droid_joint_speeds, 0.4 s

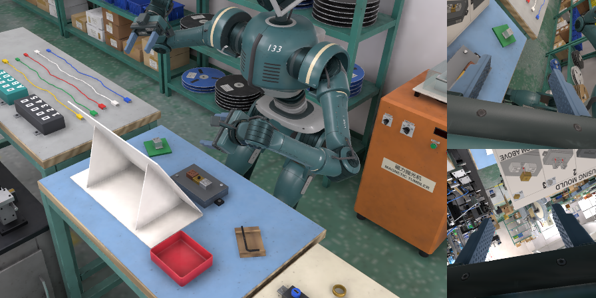R joints 34 63 11 136 -100 85 39, 415 -270 331, 77 37 -52, -28 93 25, 76. L joints 48 42 -25 97 -64 86 -12, 456 138 234, -8 -90 -42, -80 -19 57, 77. Torso joints 338. Base. Camera 1211 961 956, -57 -59 -58, -73 69 2

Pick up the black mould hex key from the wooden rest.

[0.62, -0.44, -0.88, -0.60, 0.57, 0.23, 0.02, 0.63, 0.22, 0.31, -0.28, 0.06, -0.39, 0.09, 0.98, 0.79, 0.000, 0.000, 0.000, 0.000]
